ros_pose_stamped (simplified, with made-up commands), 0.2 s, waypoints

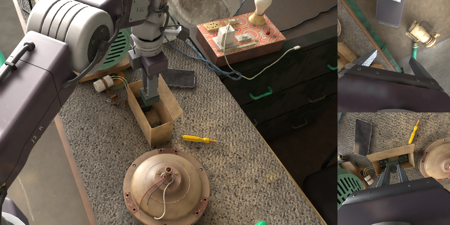R 578 -233 155, 2 -2 -100, -71 -71 0, 25. L 399 151 327, 0 0 -100, 0 100 0, 110. Camera 43 -435 829, 57 15 -81, 33 -94 5
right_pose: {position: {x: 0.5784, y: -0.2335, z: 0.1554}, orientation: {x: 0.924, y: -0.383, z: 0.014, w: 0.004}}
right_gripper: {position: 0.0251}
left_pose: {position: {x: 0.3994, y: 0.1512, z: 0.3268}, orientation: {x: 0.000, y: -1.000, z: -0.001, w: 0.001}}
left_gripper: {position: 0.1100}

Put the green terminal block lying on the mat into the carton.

right_pose: {position: {x: 0.5787, y: -0.2346, z: 0.1256}, orientation: {x: 0.923, y: -0.383, z: 0.013, w: 0.005}}
right_gripper: {position: 0.0000}
left_pose: {position: {x: 0.3992, y: 0.1512, z: 0.3268}, orientation: {x: 0.000, y: -1.000, z: -0.001, w: 0.001}}
